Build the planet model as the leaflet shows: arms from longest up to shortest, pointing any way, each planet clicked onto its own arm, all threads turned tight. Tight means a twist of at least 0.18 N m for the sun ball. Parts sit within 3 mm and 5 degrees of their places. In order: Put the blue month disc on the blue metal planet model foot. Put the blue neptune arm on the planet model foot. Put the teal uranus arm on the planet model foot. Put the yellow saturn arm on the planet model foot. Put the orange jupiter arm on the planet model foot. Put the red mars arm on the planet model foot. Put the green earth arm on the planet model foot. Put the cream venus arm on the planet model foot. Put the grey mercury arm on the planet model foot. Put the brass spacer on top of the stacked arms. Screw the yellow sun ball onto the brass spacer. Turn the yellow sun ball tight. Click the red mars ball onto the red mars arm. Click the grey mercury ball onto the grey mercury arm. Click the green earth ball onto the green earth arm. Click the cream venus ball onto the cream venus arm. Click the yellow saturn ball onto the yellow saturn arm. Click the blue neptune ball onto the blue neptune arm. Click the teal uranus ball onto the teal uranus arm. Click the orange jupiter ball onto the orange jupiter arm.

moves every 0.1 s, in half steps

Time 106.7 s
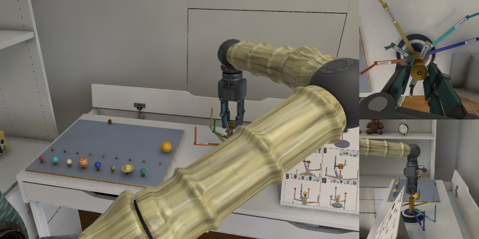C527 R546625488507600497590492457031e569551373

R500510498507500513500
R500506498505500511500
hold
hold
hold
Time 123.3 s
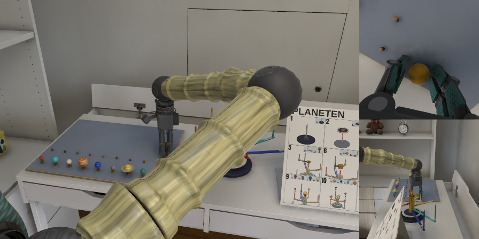C527 R489660505500600500493500600054e552566409

R498498500500498500460
R500500500500498500460
R500500500500500500460
R498498500500502500460
R498498500500500498490
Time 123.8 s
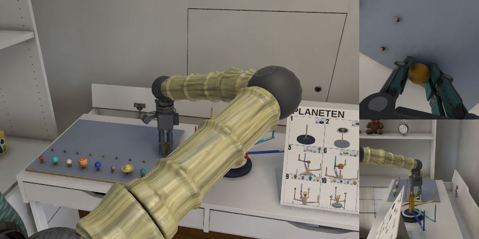C527 R489660505500600500493500600036e551566409

R500498500500500498490
R500498500500500500490
hold
hold
hold
hold
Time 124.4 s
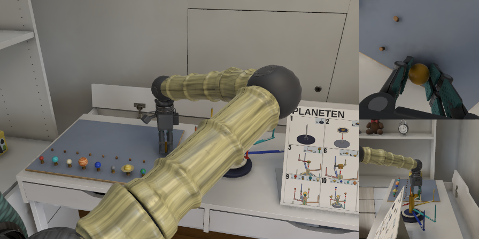C527 R489659505500600500493500600036e551565409

R498484498
R500464498500498500500
R502442498500490500500e506482487
R504428496500482500500e508480483
R509426495500474500500e508480481
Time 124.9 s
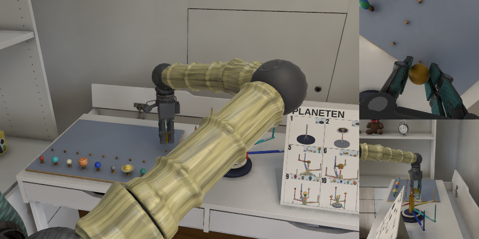C527 R490646505500600500483500599036e553562406

R513430493500466500500e508482481
R519436492498462500500e513486477
R525438491500462500500e515488476
R532442488500464500500e517490472
R538446484498464500500e520494470
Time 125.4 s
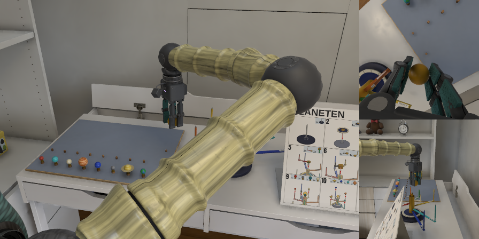C527 R497629502500600500450499587036e556558399

R544452481498462500500e524498467
R549460479500462498500e526500465
R553464478500464498500e526504465
R553468478500464500500
R557476476498462500500
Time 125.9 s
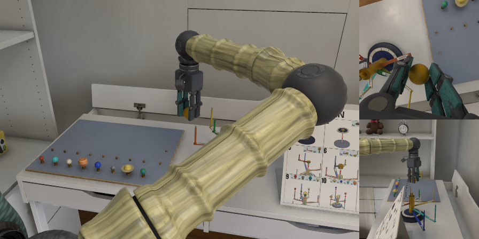C527 R511619496500600500423499564036e564558389

R559482477498462500500
R559486477500464500500
R561488475500464500500e529518461
R561492475500462498500e529524461
R561496475500462498500
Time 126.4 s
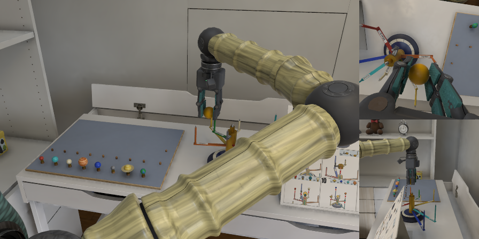C527 R528616490500600501405500533036e572563379

R561498475498464500500
R559498475498466500500
R553500478500476500500
R542500483500486498500
R523498491
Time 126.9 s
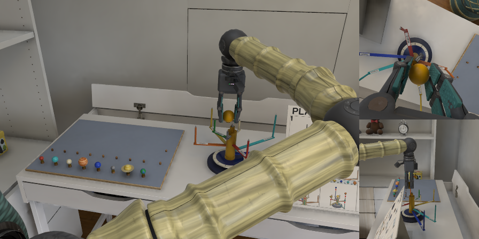C527 R543617484500600500401500510036e577567370

hold
R498498500500500500500
hold
R500500502
R507502509
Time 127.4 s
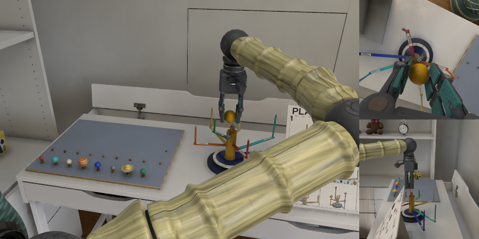C527 R543617484500600500400500510036e577567369

R514506516
R516512516
R511516511
R506516505e502510504
R500514500e504512500
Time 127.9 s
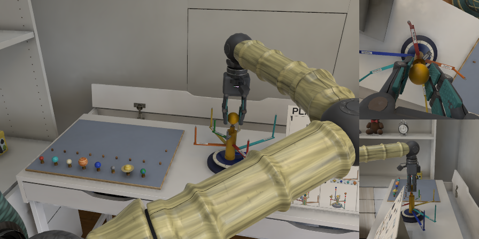C527 R547620487500600500401500510036e577568371

R498512500
R498508500
R498504500
R498504500
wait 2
R498504500500542500500
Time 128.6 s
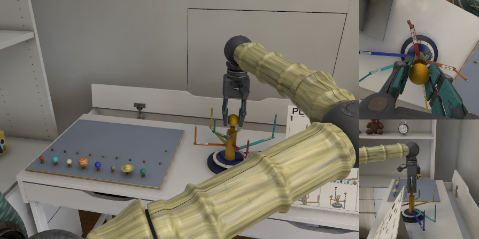C527 R547622487500600500401500510036e577569371

R498504500500584500500e498496500
R498504500500600500500
R498504500500602500500
R498504500500602500500e500496498
R498504500500602500500
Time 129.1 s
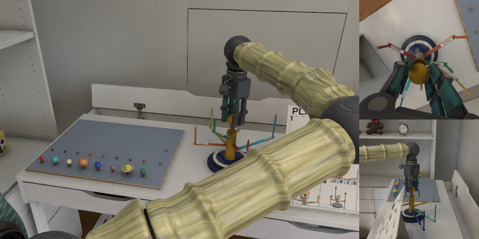C527 R546622487500600500452500588036e576567371

R498504500500602500500
R498504500500604500500e498492498
R498504500500602500500
R498504498500602500500e498494498
R498504498500602498500
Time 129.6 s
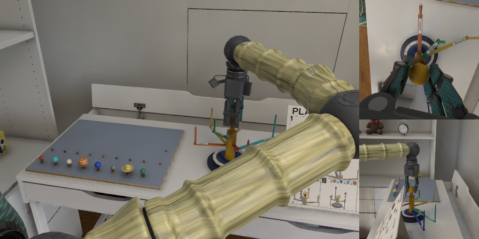C527 R546622487500600500544500590036e576564371

R498504498500602498500e498492498
R498504498500602500500
R498504498502602500500
R498504498500602498500e498492496
R498504498500602498500
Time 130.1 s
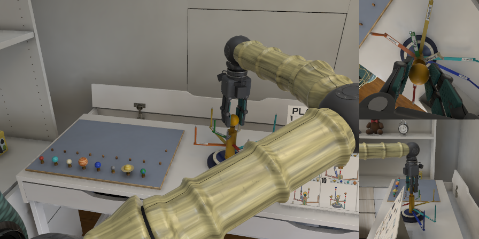C527 R546622488500600500597500526036e575561371

R498504496500604500500
R498504496500604500500e496488498
R498504496500602498500
R498504496500602500500e496490500
R498504496498602500500
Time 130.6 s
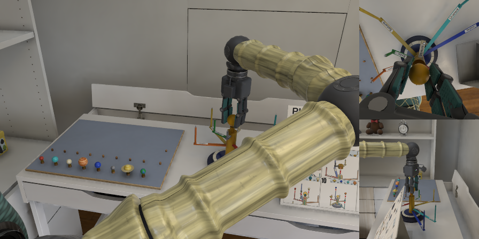C527 R547622488500600501570501429036e573557370

R498502496498602500500e494486501
R498502498500602500500
R496502498500604500500e494486501
R496502498500606500500
R498502498500608500500e494484497
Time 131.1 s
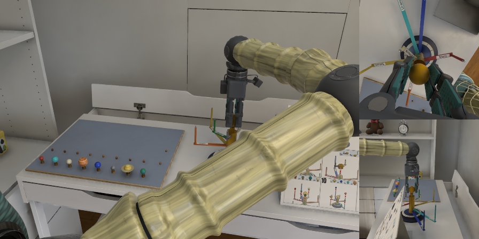C527 R547622487500600500481500402036e571553370

R498502498500608500500
R498502498500608500500e492482499
R498502498500602500500
R498502498500566500500
R498502498500526500500
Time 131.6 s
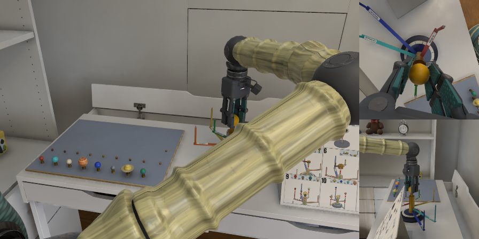C527 R547622487500600500416500445036e569548370

hold
hold
R498502498500500500513
hold
hold
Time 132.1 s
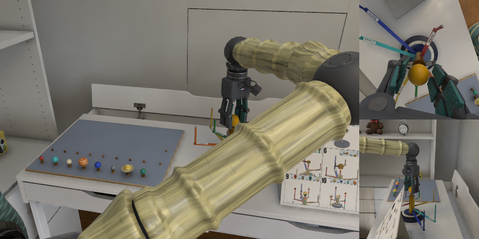C527 R547622487500600500416500446049e569548370

hold
R498498500500494500500
R498498500500460500500e506512501
R498500500500418500500
R500500500500398500500e510522501
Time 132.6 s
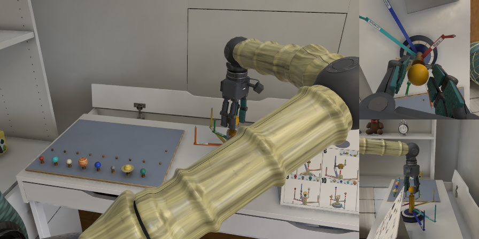C527 R547623487500600500445500417049e570550370

R498498502500394500500
R498500500500396500500e510522501
R498500500500396500500
R500500500500394500500e508520501
R498498500500394500500
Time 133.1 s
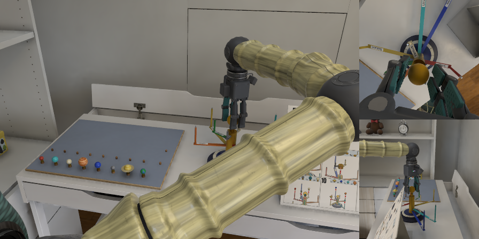C527 R547623487500600500540500408049e573555370

R498498500500396500500e508520501
R498498500500398500500
R500500500500400500500e506516503
R498498500500400498500
R498500500500400498500e504514502
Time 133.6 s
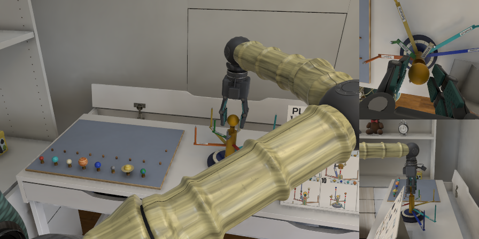C527 R547622487500600500598500480049e574559370

R498498500500398500500
R498500500498398500500e504514502
R498498500500400500500
R498500500500400500500
R498498500500400500500e504512500
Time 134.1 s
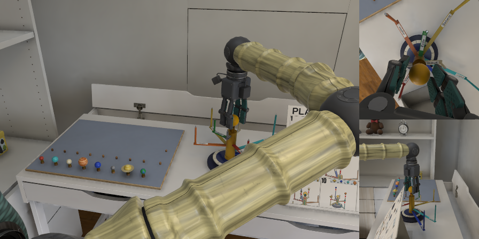C527 R546622487500600500573500569049e575562370

R498498500500400500500
R500500500500400500500e504512500
R498500500500400500500
R498498500500400500500e504512502
R498498500500400498500
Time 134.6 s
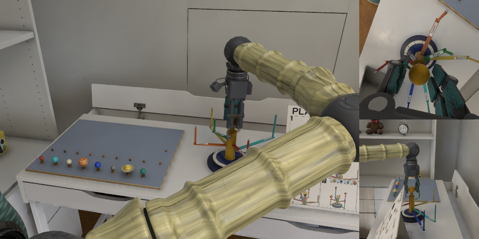C527 R546622487500600500487500599049e576565371

R498500500500400498500
R498500500500400500500e502510502
R498498500498398500500
R500498500500398500500e504514500
R498498500500402500500
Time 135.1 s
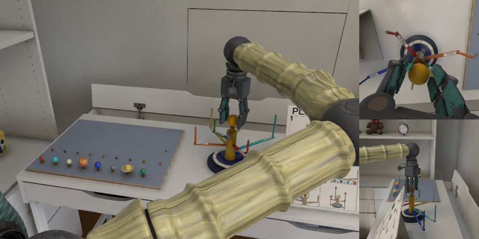C527 R546622487500600500411500546049e577568371

R498500498500430500500
R498498500500470500500
hold
hold
R500500500500500500460
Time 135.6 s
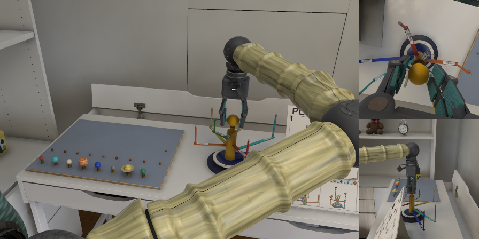C527 R546622487500600500403500526049e577568371

R500500500500500500460
R498500498500502500460
R498498498500500500490
R498498500500502500490
R498498500500532500490
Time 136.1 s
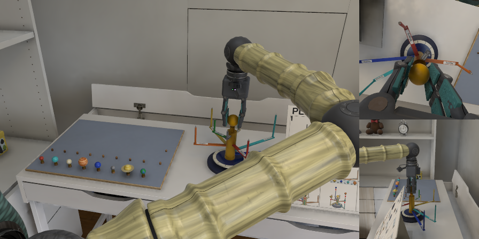C527 R547622487500600500404500526035e577568371

R498498500500572500500e498496502
R498498500500596500500
R498498498500602500500e498494500
R498498498500602500500
R498498498500602500500e498492500
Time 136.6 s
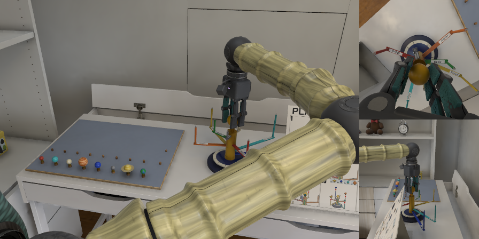C527 R547623487500600500455500589035e576566371

R498498498500604500500
R498498498500604500500e498492500
R498498498500602500500
R498498498500602500500e498492500
R498498498500602500500
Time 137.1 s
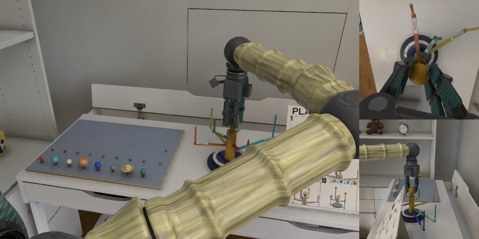C527 R547623487500600500557500582035e576564371

R498498498500604500500
R498498498500604500500e496490500
R498498498500602500500
R498498498500602498500e498492496
R498498498500602498500
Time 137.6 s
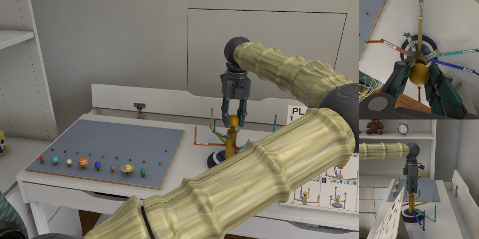C527 R547623487500600500600500500035e575561370

R498498498500604500500
R498498498500604498500e496488498
R498498498500602498500
R498498498500602500500
R498498498500604500500e494484499
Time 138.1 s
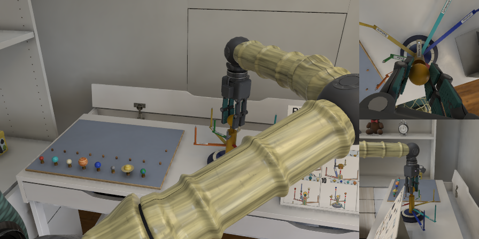C527 R547623487500600500556500417035e573557370

R498498498500604500500
R498498498500602500500e494486499
R498498498500602500500
R498496498500602500500e492482499
R498496498500604500500
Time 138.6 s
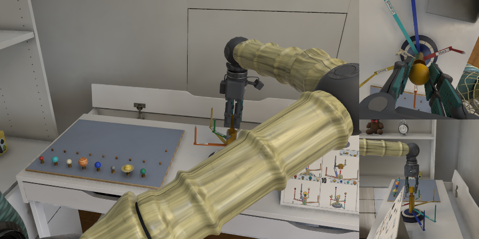C527 R547623487500600500463500407035e571552370

R498496498500604500500e492482499
R498496498500602500500
R498496498500572500500e494486499
R498496498500530500500
hold
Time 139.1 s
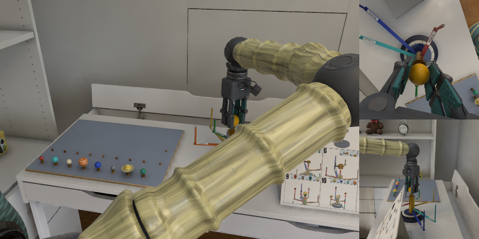C527 R546623487500600500416500446035e569548370

hold
R498496498500500500514
hold
hold
hold
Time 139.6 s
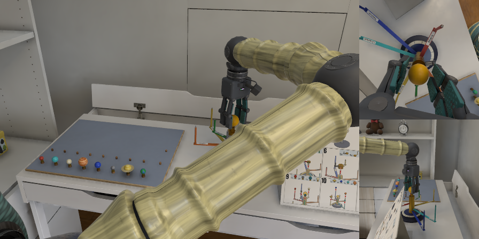C527 R547622487500600500416500446049e570548370

R498500500500486500500
R498500500500446500500e506512501
R498500500500410498500
R500500500500396498500e510522501
R498498500500394500500
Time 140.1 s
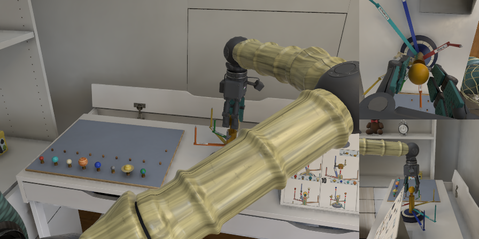C527 R546622487500600500468500405049e571551370

R498500500498396500500e510524501
R500498500498396500500
R500498500500394500500
R498498500500394500500e508518499
R498498500500396500500
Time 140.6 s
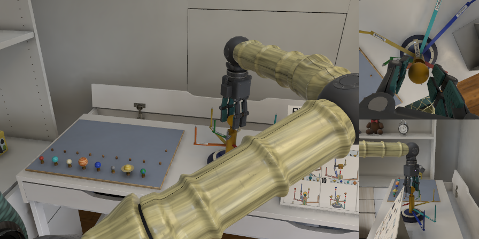C527 R546622487500600500562500421049e573556370

R498500502500398500500
R498498500500400500500e506516501
R498498500500400500500
R500500500498400500500e504516502
R498500500500400500500
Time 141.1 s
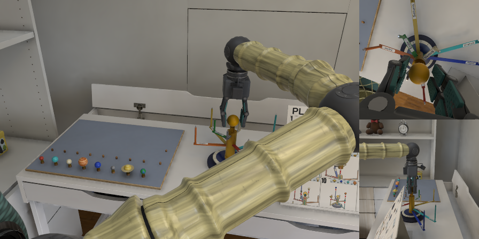C527 R547622487500600500600500505049e575560370

R498500500500400500500
R498498498500400500500e504512500
R498498500500398500500
R498500500500398500500e504512502
R498498500500400498500
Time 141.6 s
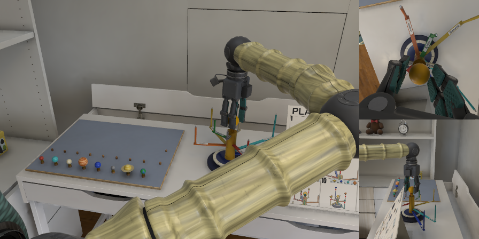C527 R546622487500600500554500584049e575563371

R498500500500400498500e504512500
R498498500500400500500
R500500500500400500500e504512500
R498498500500400500500
R498500500498400500500e502510502
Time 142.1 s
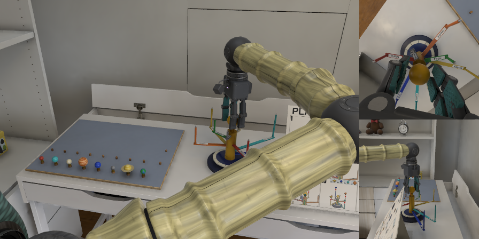C527 R546622487500600500463500593049e576566371

R498498500500400500500
R498498500500400500500e504512500
R498498500500398500500
R500500500500406500500
R500500500500442500500
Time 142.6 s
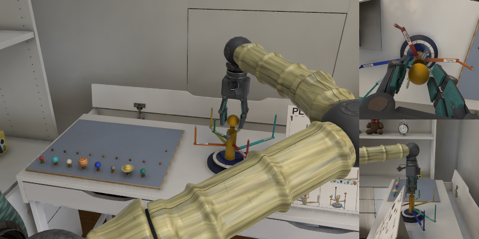C527 R546623487500600500406500535049e577568371

R498498498500480500500
R498498500
hold
R498498500500500500460
R498498500500500500460
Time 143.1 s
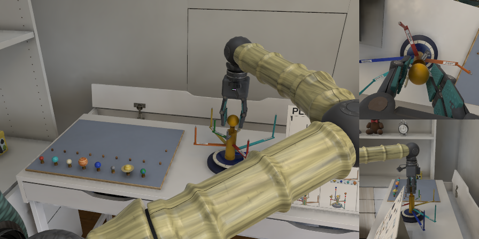C527 R547622487500600500403500526037e577568371

R498498500500500500460
R498500500500500500490
R498500500500508500490
R498500500500542500490e500502500
R498500500500580500500
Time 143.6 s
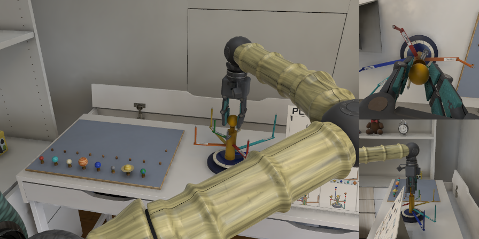C527 R547622487500600500408500539036e577568371

R498500500500598500500e498494500
R498500500500600500500
R498500500500600500500e498494500
R498500500500600500500
R498498498500600500500e498492498
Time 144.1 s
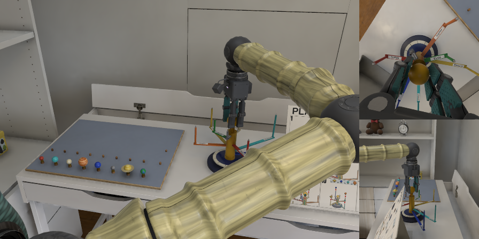C527 R546622487500600500486500599036e576566371

R498498498500600500500
R498498498500602500500e498492500
R498498498500602500500
R498498498500600500500
R498498498500600498500e498492498
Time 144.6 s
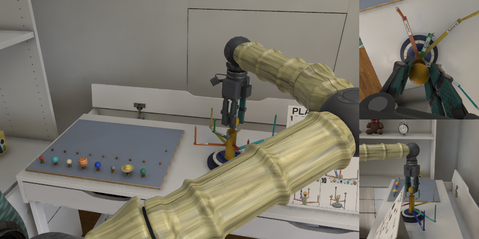C527 R546622488500600500565500576036e575563371

R498498498500602498500
R498498498500600500500
R498498498500600500500e496488498
R498498498500600498500
R498498496500600498500e498492496
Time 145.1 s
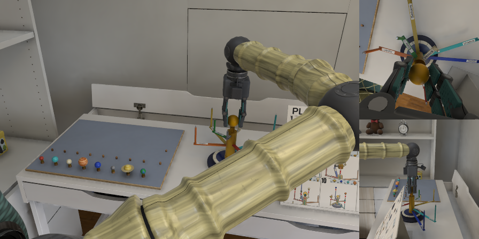C527 R547623488500600500600500491036e574560371

R498498498500602498500
R498498498500602500500
R498498498500600500500e494484499
R498498498500600500500e496490498
R498498498500600500500
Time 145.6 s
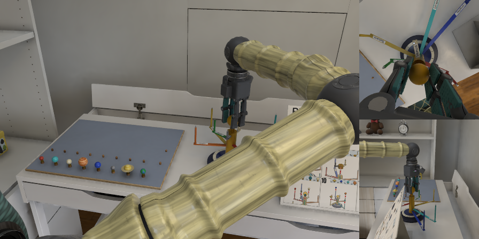C527 R547623487500600500541500409036e573556370

R498498498500602500500e494484499
R498498498500606500500
R498498498500606500500e492480499
R496498498500604500500e473446503
R496498498500604500500e447402506
